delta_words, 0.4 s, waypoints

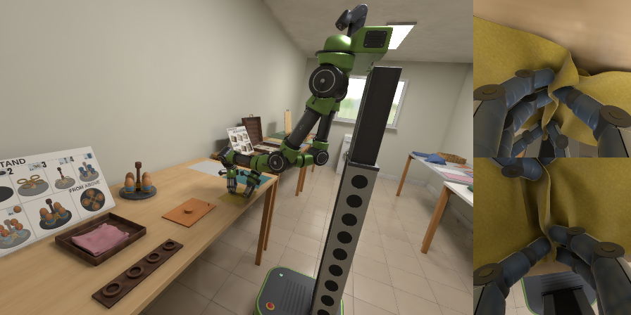R 118 541 1192, -17 96 20, 45 -11 88, 0, tips 0 -9 145, 12 5 148, -12 7 146. L 41 542 1225, 18 96 -21, 38 13 92, 0, tips 0 8 145, 12 -6 146, -12 -5 148. Base. Camera 1381, 3 26 97, 99 -11 0

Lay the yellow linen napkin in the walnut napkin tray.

R up 25 tipnear 4 ccw 1 tipleft 2t500524486i500477488m500482492 L up 25 tipaway 4 ccw 1 tipright 1t500475486i500516492m500523488 B500500500
